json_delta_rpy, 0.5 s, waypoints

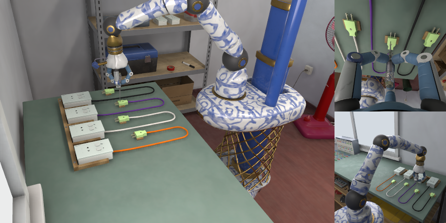R 551 -116 101, -7 2 -100, -38 -92 1, 8, tips 0 -11 131, 8 7 131, -11 7 131. Base. Camera 831 964 686, -36 -76 -54, -92 40 5

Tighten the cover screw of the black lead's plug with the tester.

{"arm": {"position": {"x": 0.3, "y": 1.3, "z": 0.9}, "rotation": {"roll": 0.5, "pitch": 0.0, "yaw": 63.3}, "grip": 0.00, "thumb": {"thumb_x": -1.0, "thumb_y": 9.9, "thumb_z": -6.0}, "index": {"index_x": -17.0, "index_y": -5.0, "index_z": -12.0}, "middle": {"middle_x": 22.9, "middle_y": -12.1, "middle_z": -23.3}}, "base": {"forward": 0.0, "left": 0.1, "turn_left": 0.0}}
